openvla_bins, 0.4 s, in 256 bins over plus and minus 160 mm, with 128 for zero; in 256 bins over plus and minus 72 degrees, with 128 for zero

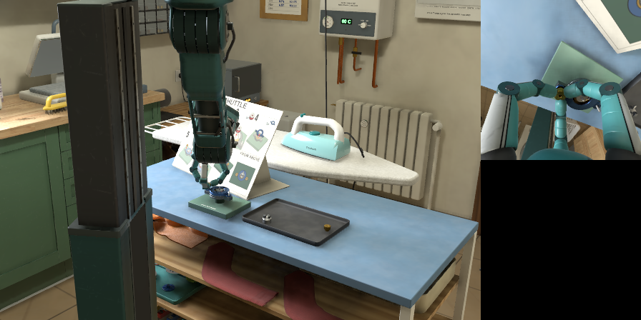R -98 83 1703, 0 95 32, 78 20 -59, 13, tips 0 -16 135, 12 7 135, -13 7 135. Base. Camera 691, 1 -95 -32

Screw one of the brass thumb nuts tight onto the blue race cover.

128 127 128 128 183 148 0 128 122 132 136 133 135 119 133 135 128 128 128
